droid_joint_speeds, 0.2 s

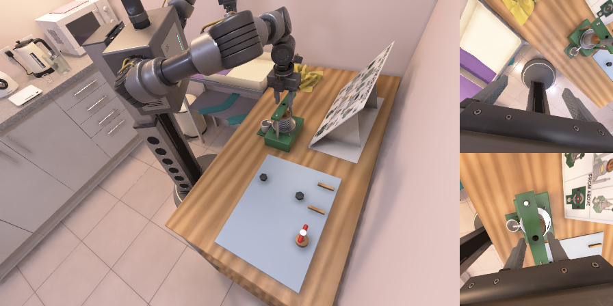R joints 111 16 -114 97 -70 18 108, 539 -136 197, 0 0 -100, 88 -47 0, 43. L joints 134 21 -86 121 -84 45 -166, 368 122 413, 0 0 -100, 0 -100 0, 110. Torso joints 715. Camera 484 -844 766, -19 63 -76, 98 7 -19

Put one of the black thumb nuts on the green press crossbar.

[0.26, 0.30, -0.13, 0.04, -0.06, 0.24, -1.14, 0.61, 0.00, -0.02, -0.01, -0.02, 0.00, 0.00, -0.01, 0.00, 0.000]
